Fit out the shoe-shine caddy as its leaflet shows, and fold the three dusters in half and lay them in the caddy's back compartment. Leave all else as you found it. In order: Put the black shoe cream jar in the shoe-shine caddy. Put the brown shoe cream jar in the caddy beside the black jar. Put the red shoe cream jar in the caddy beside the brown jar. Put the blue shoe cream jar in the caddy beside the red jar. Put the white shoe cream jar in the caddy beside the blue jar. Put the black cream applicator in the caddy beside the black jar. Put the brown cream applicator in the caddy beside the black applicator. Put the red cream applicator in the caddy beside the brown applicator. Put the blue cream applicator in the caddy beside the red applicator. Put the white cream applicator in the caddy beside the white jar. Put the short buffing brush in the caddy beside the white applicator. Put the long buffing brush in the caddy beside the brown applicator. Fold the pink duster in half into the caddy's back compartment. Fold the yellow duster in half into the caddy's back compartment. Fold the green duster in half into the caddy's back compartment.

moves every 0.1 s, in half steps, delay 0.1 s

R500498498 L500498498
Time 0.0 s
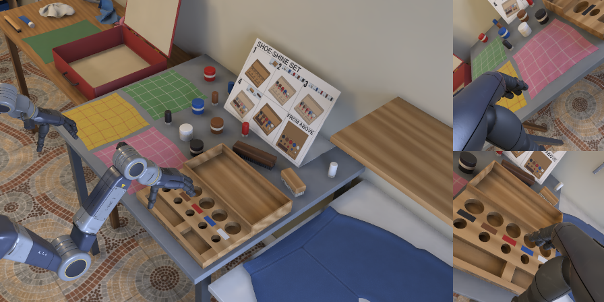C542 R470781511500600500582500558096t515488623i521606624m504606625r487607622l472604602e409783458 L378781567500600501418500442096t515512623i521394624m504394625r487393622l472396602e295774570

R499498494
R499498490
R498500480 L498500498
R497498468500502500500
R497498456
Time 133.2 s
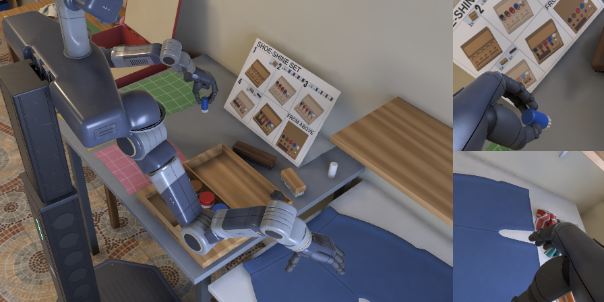C542 R564767445500600500598500518096t515488623i521606624m504606625r487607622l472604602e496768470 L493785631501600500406501467018t515471624i524438625m506436626r490457556l478459551e395756646

L498498410498514500500e535508490
L498498410498514500500e539506492
L498498410500514500500
L498498410500514500500t500489497
L500498409500514500500
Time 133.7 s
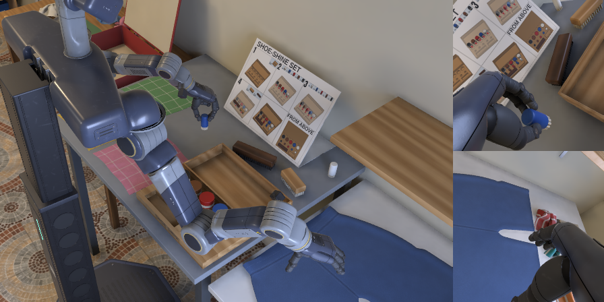C542 R564767445500600500598500518096t515488623i521606624m504606625r487607622l472604602e496769470 L493785606501600500402500480018t515471624i524438625m506436626r490457556l478459551e405758644

L500498409500516500500
L499498412500514500500e556498480
L499498412498514500500e558498478
L498498410500514500500e561500471
L498498410500514500500e563500465
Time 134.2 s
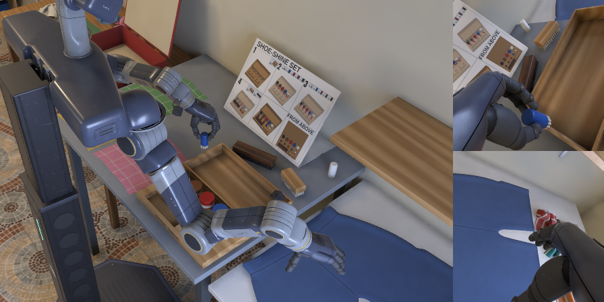C542 R564767445500600500598500518096t515488623i521606624m504606625r487607622l472604602e496768470 L494785584500600500400500492018t515471624i524438625m506436626r490457556l478459551e420759638

L499498412500514500500e560498463
L499498412500514498500e560496459
L498498410500514498500e560494455
L498498410498516500500
L498498410498516500500
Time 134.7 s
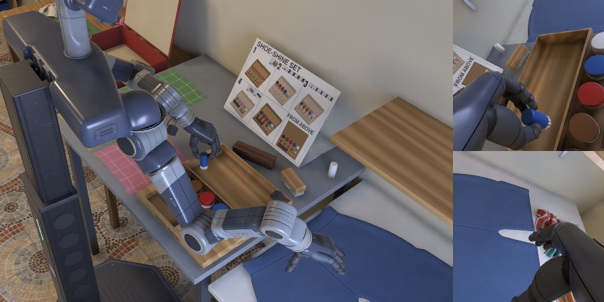C542 R564767445500600500598500518096t515488623i521606624m504606625r487607622l472604602e496768470 L494785557500600500400500507018t515471624i524438625m506436626r490457556l478459551e437758627

L499498412500514500500
L499498412500514498500
L498498410498514498500e546484441
L498498410498514498500e544480439
L499498412500514500500
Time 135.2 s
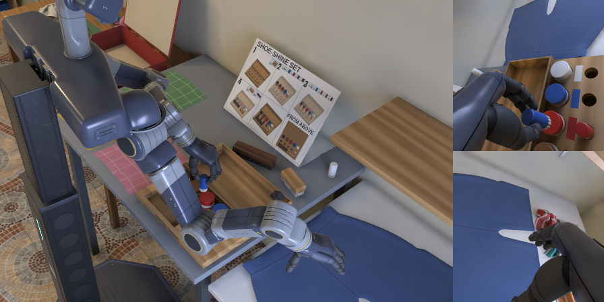C542 R564767445500600500598500518096t515488623i521606624m504606625r487607622l472604602e496768470 L495784532500600500402500521018t515471624i524438625m506436626r490457556l478459551e451756612

L498504422500512500500
L497516438498510498500
L498530458498508498500
L498542480
L498544496
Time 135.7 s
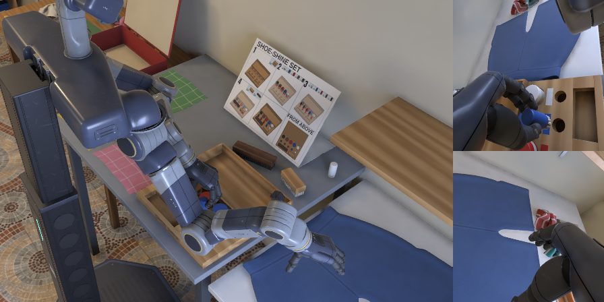C542 R564767445500600500598500518096t515488623i521606624m504606625r487607622l472604602e496768470 L495788513500600500405500531018t515471624i524438625m506436626r490457556l478459551e457754598

L496540500e492510503
L498528500e496504502
L498518502
L498510502t499489497i499504499m501507497
hold
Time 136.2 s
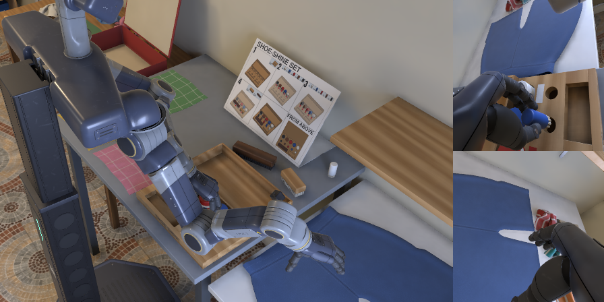C542 R564767445500600500598500518096t515488623i521606624m504606625r487607622l472604602e496768470 L495797512500600499405501532018t515471624i524438625m506436626r490457556l478459551e454757598

hold
L496498500
hold
L496500500
L494502501
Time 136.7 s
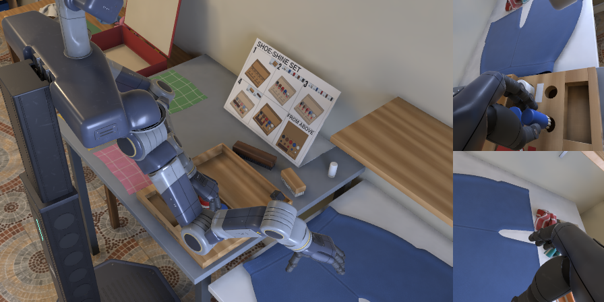C542 R564767445500600500598500518096t515488623i521606624m504606625r487607622l472604602e496768470 L495798512500600499405501532019t514471624i524438625m507436626r490457556l478459551e454757598

L494506501
L496508502
L498510502t501489497
L498510500
L496510500
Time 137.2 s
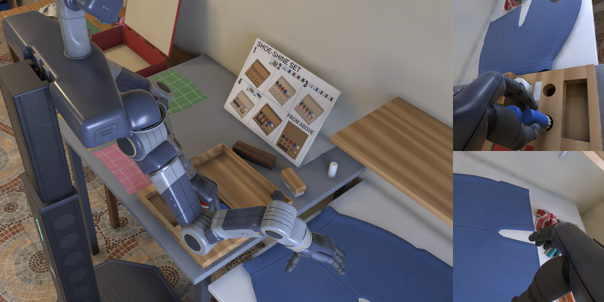C542 R564767445500600500598500518096t515488623i521606624m504606625r487607622l472604602e496768470 L495800512500600499405501532019t514471624i524438625m507436626r490457556l478459551e453758598

L496510500
L498510500
L498510500
L496508500
L496508500t502489497
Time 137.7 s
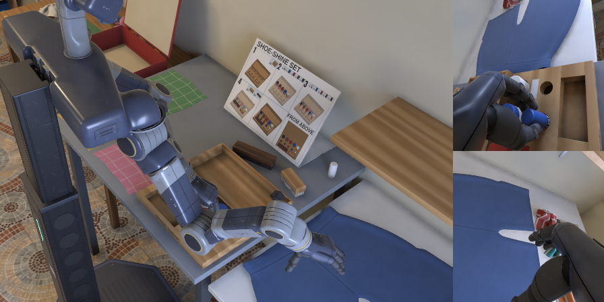C542 R564767445500600500598500518096t515488623i521606624m504606625r487607622l472604602e496768470 L495803512500600499405501532019t514471624i524438625m507436626r490457556l478459551e452759598

L498510500
L498512500
L496508500
hold
hold
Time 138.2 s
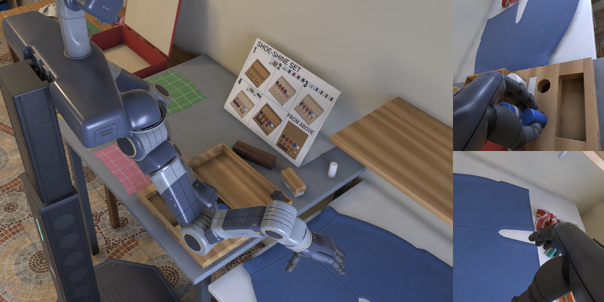C542 R564767445500600500598500518096t515488623i521606624m504606625r487607622l472604602e496768470 L495806512500600499405501532019t515471624i524438625m507436625r490457556l478459551e451760598

L498500502
hold
hold
Ri501500500r500492501l500499501
Ri502500500m501500500r500462496l502480507
Ri502500500m502500500r502437471l505448498
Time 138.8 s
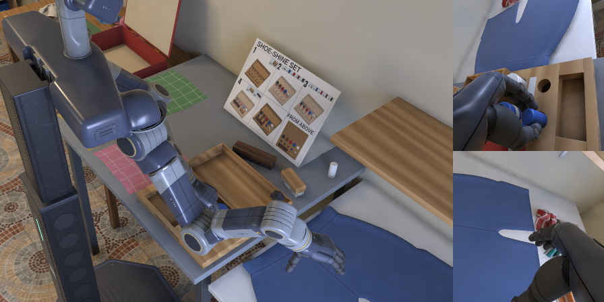C542 R564767445500600500598500518096t515488623i521606624m504606625r487605622l472604602e496768470 L495806512500600499405501532019t515471624i524438625m507436625r490457556l478459551e451760598

Rm502500500r502446450l507437471
Rr502473451l505458452
Rr501495473l502486464
Rl500501482
Rr500501497l500501496 Lm499508497
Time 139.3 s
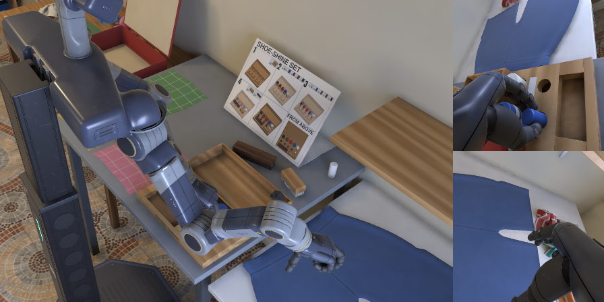C542 R564767445500600500598500518096t515488623i523606624m506606625r490540569l478538566e496768470 L495806512500600499405501532019t515471624i524438625m507436625r490457556l478459551e451760598

Rt500508501i501489501m500492500l501501496 Lt500494499i500502500m499504499
Rt500512501i501485501m500488500 Lt500501500i500501500m501500500
Rt500512501i500487500m500488500 Lt500502500i500499500m501498500
Rt500512500i500489500m500488500 Lt500503500i500497500m501497500
Rt500513500i500488500m500488500 Lt500503500i500495500m500496500
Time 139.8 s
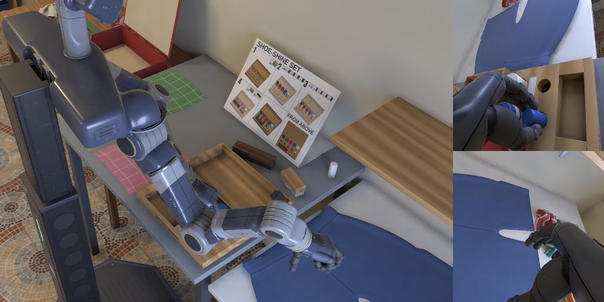C542 R564767445500600500598500518080t515499624i524591625m506595625r490540566l479539560e496768470 L495806512500600499405501532021t515473625i524438626m507435626r490457556l478459551e451760598

Rt500513500i500487500m500488500 Lt500505500i500492500m500494500r500501502l500501502
Rt500512500i500489500m500488500 Lt500504500m499495500r500503503l500501504
Rt500509500i500495500m500490500 Lr500502506l500501503
Rt500503500i500497500m500495500 Lr500501504l501501505
Rt500502500m500497500
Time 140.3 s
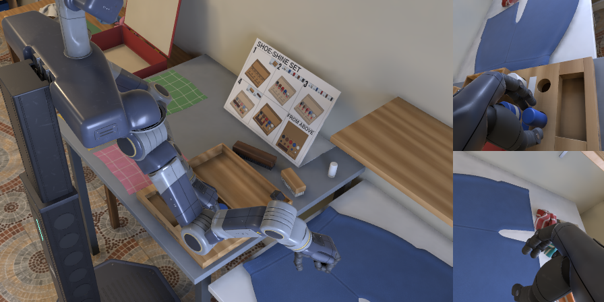C542 R564767445500600500598500518045t515517624i524575625m506577625r490540566l479539559e496768470 L495806512500600499405501532034t515478625i524429625m507428626r490460559l478460554e451760598

Ri500498500 Lr500500502l501501504
Rt500508499i500495499m500495499r500500498l500500498 Lr500500502l500500502
Rt500502500i500499500m500499500r501500500l500499500 L498496500r500500502
Ri500502500m500501500l500500501 L496492500r500500502l500500501
Rr500500501l500500501 L496484500r500500502
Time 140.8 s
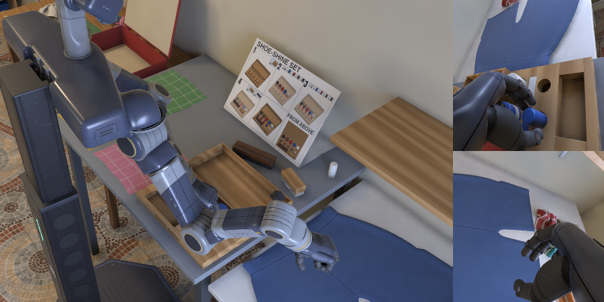C542 R564767445500600500598500518035t515522624i524571625m506572625r490540565l479539559e496768470 L495806512500600499405501532035t515478625i524429625m506428626r490460564l478461559e451760598

L498472500r500500502
Rt500499500 L498460500e516480498
L498450500
R496498502 L496442504
R495500507 L491438513500498500500
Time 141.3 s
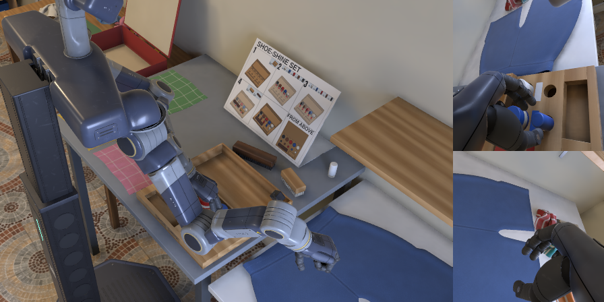C542 R564767445500600500598500518040t515520624i524574625m506574625r490540566l478539560e495768470 L495797512501600499405501531035t515478625i524429625m506428626r490460566l478461560e454757598

R494500517 L485448532500494500500
R491500527500498500500 L478466557502492500500e492498537
R488502537 L472480573502490500500e479506552
R485504548500498498500 L468488582500488502500e470512557
R482506556500496498500 L469490584500486502500e462514558
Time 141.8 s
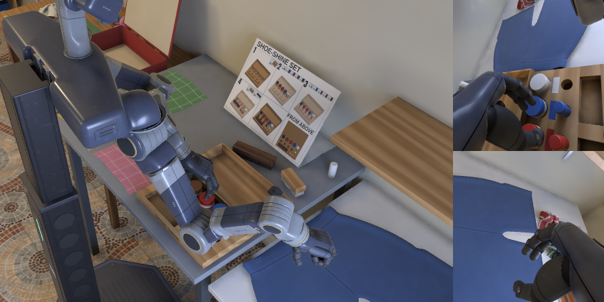C542 R563768450500600500598500519040t515520624i524574625m506574625r490540566l478539560e494771473 L491786523501600500403501526035t515478625i524429625m506428626r490460566l478461560e453756606

R481508566500494500500 L468492582500486500500e458514557
R478508575 L468492582502488500500e454512557
R477510583502496500500 L468492582502488502500e450510556
R475510587502494500500 L469490584502488502500e445506554
R475512587500494500500 L468490582500488500500e441506554
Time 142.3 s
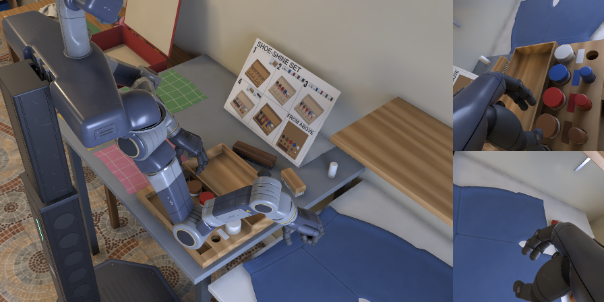C542 R558770469501600500597499523040t515520624i524574625m506574625r490540566l478539560e488777481 L483783546500600500401501514035t515478625i524429625m506428626r490460566l478461560e440759622

R475512585500494500500 L468490582500488500500e435504553
R475510585500494500500 L468490582502486500500e431500550
R475510585500494502500 L468490582502486500500e427496548
R475510587502494502500 L468490582500488502500e420492547
R475510587502494500500 L468490582500488502500e414490543
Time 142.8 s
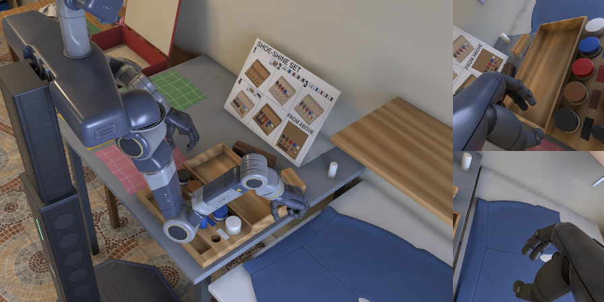C542 R552774493500600500596500528040t515520624i524574625m506574625r490540566l478539560e481782490 L475781568501600500400501502035t515478625i524429625m506428626r490460566l478461560e421760636

R475510587 L468490582502488500500e407486536
R475510585500494500500 L468490582502488500500e403482530
R477510585500494500500 L468490582500486500500e398480523
R479512585500494500500 L470490582500486500500e397478515
R481512584500494500500 L470490582500488500500e398474503
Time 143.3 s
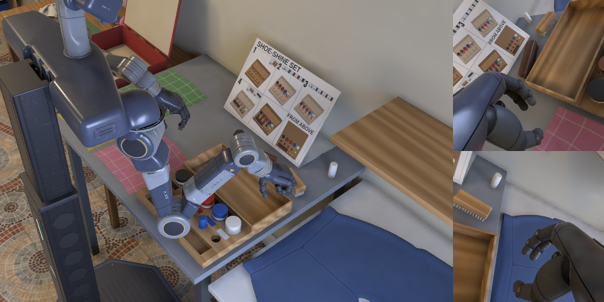C542 R546776514500600500595500533040t515520624i524574625m506574625r490540566l478539560e474785495 L468778589501600500400500491035t515478625i524429625m506428626r490460566l478461560e395756646

R494510579502496500500 L470490580500488500500
R516510571 L472490577500488500500
R539510562500498500500 L473490569502488500500
R558512554500498500500 L478492561502490502500
R570512551 L483492550500492502500
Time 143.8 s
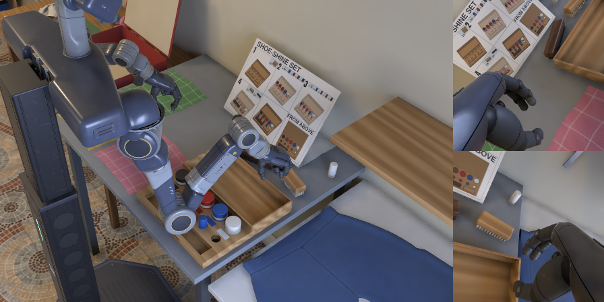C542 R546780536500600500593500536040t515520624i524574625m506574625r490540566l478539560e478784498 L460776611501600500402500480035t515478625i524429625m506428626r490460566l478461560e369750644

R574510549 L486494538500494500500
R574508549 L489496527
R572508549 L490498517500496500500
R572510549 L495498509e492490501
R573510547 Le498492504
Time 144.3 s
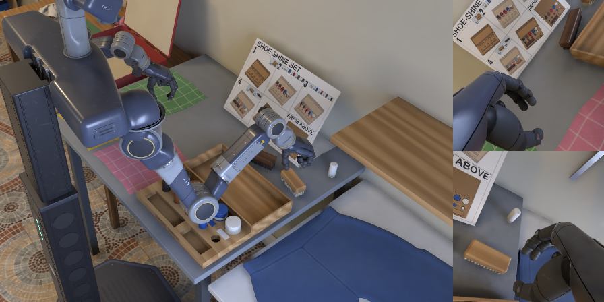C542 R567783552499600500593501537040t515520624i524574625m506574625r490540566l478539560e493777503 L456774622500600500404500473035t515478625i524429626m506428626r490460566l478461560e360748641

R573510547
R574510549
R574508549
R572508549e550446531
R567510545
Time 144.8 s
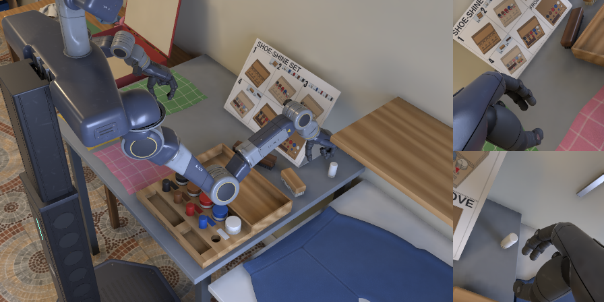C542 R585786564499600499593501537040t515520624i524574625m506574625r490540566l478539560e507765512 L456774623500600500404500473035t515478625i524429625m506428626r490460566l478461560e360747641

R563514540
R550520531
R532526519
R517530510
R508528503
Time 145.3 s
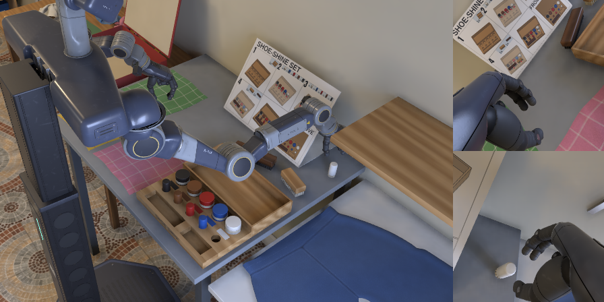C542 R602792576499600500593501536040t515520624i524574625m506574625r490540566l478539560e515752520 L456774623500600500404500473035t515478625i524429625m506428626r490460566l478461560e360747641

R504524500
R500516498
R498508498
hold
hold
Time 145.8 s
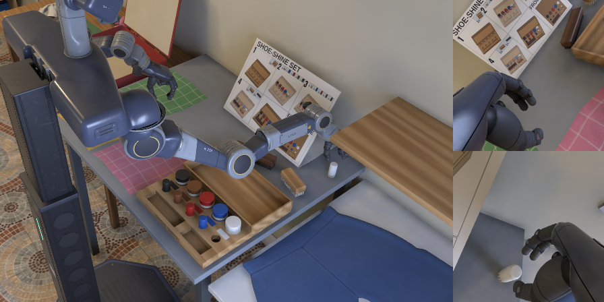C542 R604797577500600500593500536040t515520624i524574625m506574625r490540566l478539560e515752521 L456774623500600500404500473035t515478625i524429625m506428626r490460566l478461560e360747641

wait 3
R500500496
L500500496
R500498496
hold
hold
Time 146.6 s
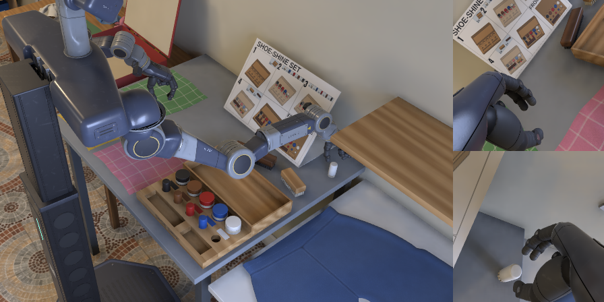C542 R604798576500600500593500536040t515520624i524574625m506574625r490540566l478539560e515752521 L456775622500600500404500473035t515478625i524429625m506428626r490460566l478461560e360747641

hold
R498502498
R498508498
R498520498
R498528500
R498532500
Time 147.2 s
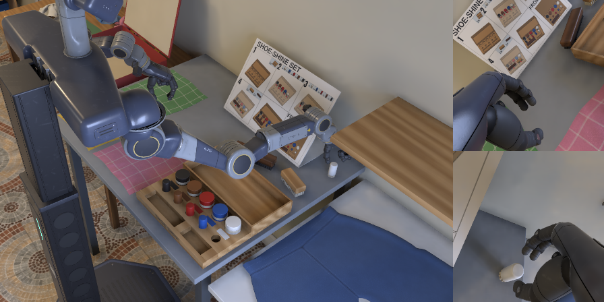C542 R604801576500600500593500536040t515520624i524574625m506574625r490540566l478539560e515752521 L456775622500600500404500473035t515478625i524429625m506428626r490460566l478461560e360747641

R498528500
R500520500
R498512498
R498504498
hold
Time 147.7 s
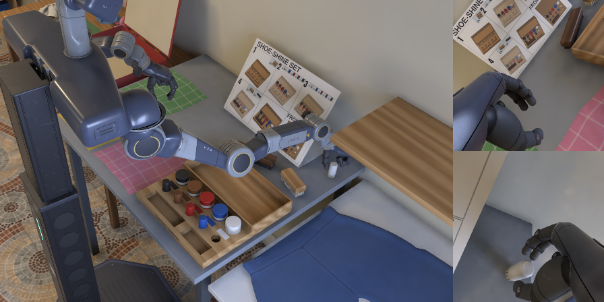C542 R604807577500600500593500536040t515520624i524574625m506574625r490540566l478539560e515752523 L456775622500600500404500473035t515478625i524429625m506428626r490460566l478461560e360747641

hold
Rt500504500i500496500m500496500
Rt500505500m500495500
Rt500505500i500496500m500495500
Rt500504500i500496500m500495500
Rt500504500i500496500m500495500
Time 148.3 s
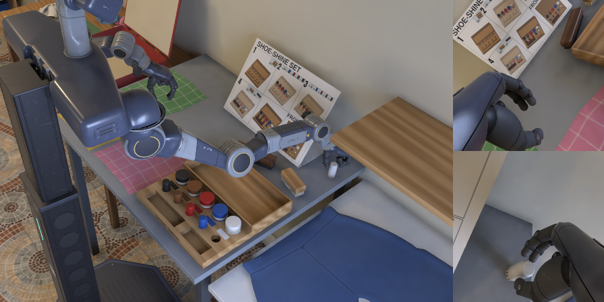C542 R604807577500600500593500536031t515524624i524571625m506570625r490540566l478539560e515752523 L456775622500600500404500473035t515478625i524429625m506428626r490460566l478461560e360747641

Rt500504500i500496500m500495500
Rt500504500i500495500m500495500
Rt500504500m500495500
Rt500499500i500495500m501500500
Ri500495500m500501499
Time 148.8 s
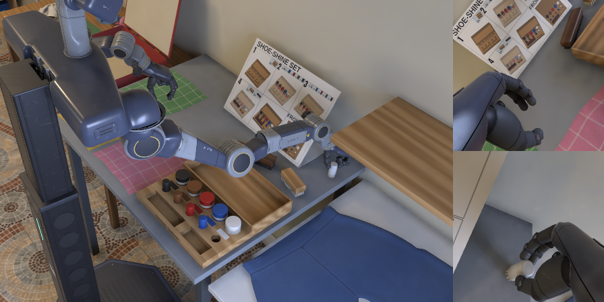C542 R604807577500600500593500536022t515528625i524564625m506564626r490540566l478539560e515752523 L456775622500600500404500473035t515478625i524429625m506428626r490460566l478461560e360747641

Ri500495500
Rt500507499i499500500m500496499
Rt501511498i499500499m500495499r500500497l501500498
Rt501509498i500501499
Ri500498499r500500497l501500497
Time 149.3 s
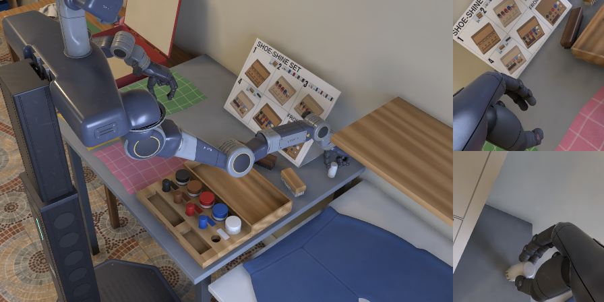C542 R604807577500600500593500536020t515527625i524561626m506564625r490540566l478539560e515752523 L456775622500600500404500473035t515478625i524429625m506428626r490460566l478461560e360747641

Rt500508498i500497499m500494498r500500497
Rl500500498
Rr500500497l500500498
Rr500500497l500501498
hold
R498494498r500501498l501501498
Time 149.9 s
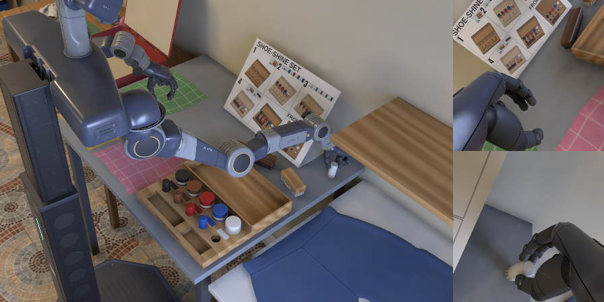C542 R604807577500600500593500536019t516529624i524562625m507564625r490540560l479539555e515752523 L456775622500600500404500473035t515478625i524429625m506428626r490460566l478461560e360747641

R498490498
R498482496
R498474496r500501498l500501499
R496464496
R493458495
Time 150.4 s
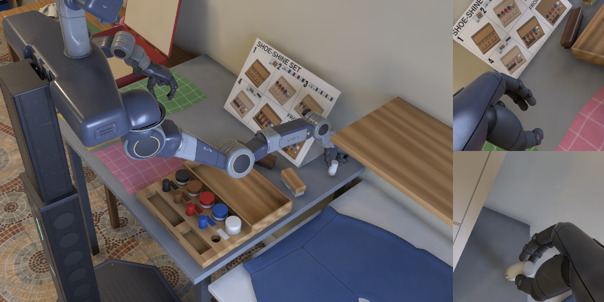C542 R604804577500600500593500536019t516529624i524562625m507564625r490541558l479541553e515752522 L456775622500600500404500473035t515478625i524429625m506428626r490460566l478461560e360747641

R487454489500502500500t499508498r499501499l500500499
R478454482500504500500
R467456473500504500500m499493498
R462462468500504500500t500510497i499497499m499493497r500501500
R463468472500506502500t500511497i499496499m500492497
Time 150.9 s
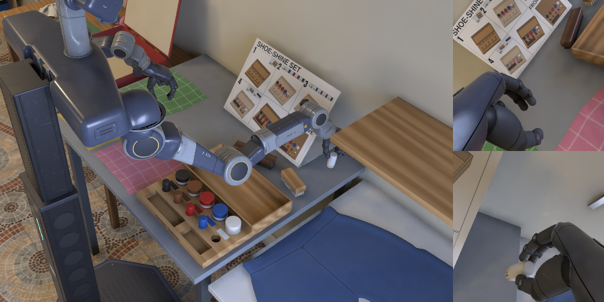C542 R600792573501600500594499534019t515529624i524562625m506564626r490542556l478541551e513757518 L456775622500600500404500473035t515478625i524429625m506428626r490460566l478461560e360747641

R467474475m500492497
R474478479500504502500
R480482482l500501500
R487488489t500510497i500498499m500493497r500500499
R491492493t500508499i500499500
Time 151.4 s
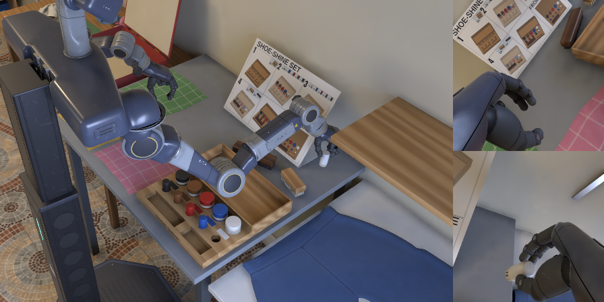C542 R592785567500600501595500530019t515529624i524561625m506564625r490543556l478541551e509763514 L456775622500600500404500473035t515478625i524429625m506428626r490460566l478461560e360747641

hold
Rt499508498m500494498
hold
hold
B496501500
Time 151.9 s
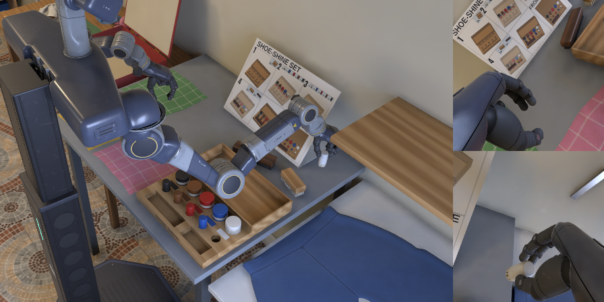C542 R591785566500600501595500530019t515529625i524561625m507564625r490543556l478542551e509763513 L456775622500600500404500473035t515478625i524429625m506428626r490460566l478461560e360747641

B486504500
R496496496500502498500 B471508500
R489492495 B458511501
B449514501
Rt500509498m499493497 B446515501
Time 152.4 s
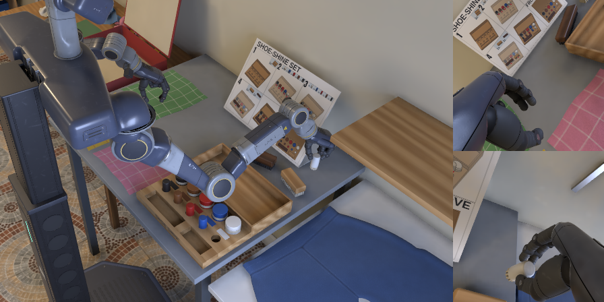C542 R581785563500600500595500530019t515529624i524561625m507564625r490543556l478542551e498763509 L446775619499600500404499473035t515478625i524429625m506428626r490460566l478461560e348747637

B449514501
B457511501
B469508500
Ri499498499 B484504500
Rm500493497
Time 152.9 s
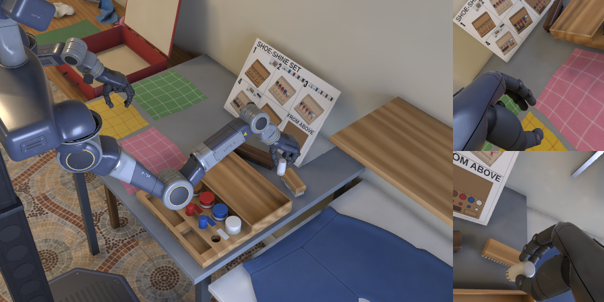C542 R555784554501600500595499530019t515529624i524561625m506564625r490543556l478542551e474763501 L420774610500600500404500473035t515478625i524429625m506428626r490460566l478461560e325747628

hold
hold
hold
hold
hold
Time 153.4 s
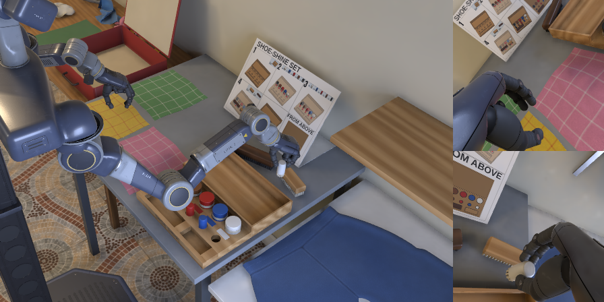C542 R556785555500600500595500530019t515529624i523561625m506563625r490543556l478542551e473763501 L421775610500600500404500473035t515478625i524429625m506428626r490460566l478461560e324747628

hold
hold
hold
hold
R493498495
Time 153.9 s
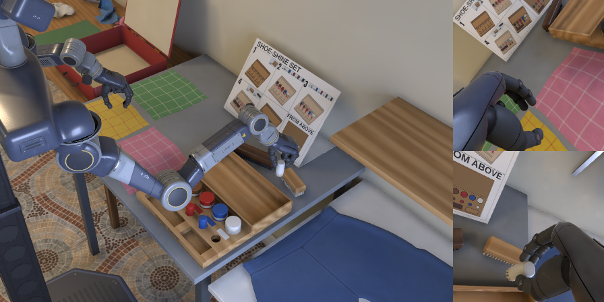C542 R555785554500600500595500530019t515529624i523561625m506563625r490543556l478542551e473763501 L420775610500600500404500473035t515478625i524429625m506428626r490460566l478461560e323747628

R489498489
R484498482500502500500
R479498476
R472500467500504500500
R465500457
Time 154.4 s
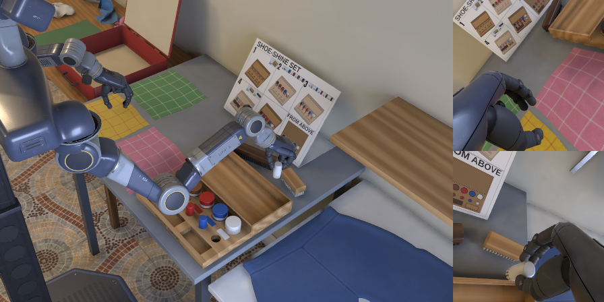C542 R552784551501600500596499529019t515529624i523561625m506563625r490543556l478542551e470766499 L420775610500600500404500473035t515478625i524429625m506428626r490460566l478461560e323747628

R457498452500504500500
R450498445500506500500t499511497i500498500m500492497
R443500438500506502500t499512497
R441500434498506502500
R439500434498506502500
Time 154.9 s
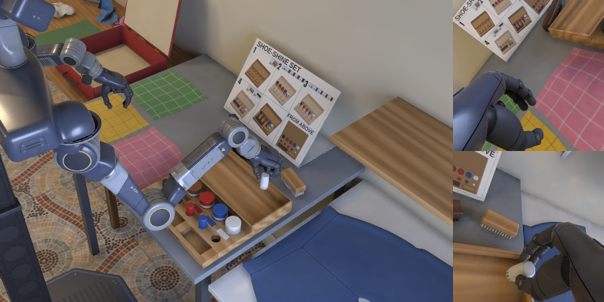C542 R540784538501600501597499525019t515529624i523561625m506563625r490543556l478542551e460775492 L420775610500600500404500473035t515478625i524429625m506428626r490460566l478461560e323747628

R439500434500506502500
R438500432500506500500
R438500432498506500500
R438500432498506502500
R438500432
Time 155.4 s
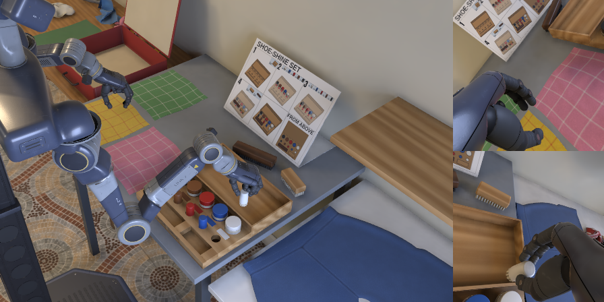C542 R523785520501600500598499519019t515529624i524561625m506564625r490543556l478542551e444783486 L420775610500600500404500473035t515478625i524429625m506428626r490460566l478461560e324747628

R438500432500504502500
R441502434500506502500
R452512447498506500500
R464524460498504500500
R477536476
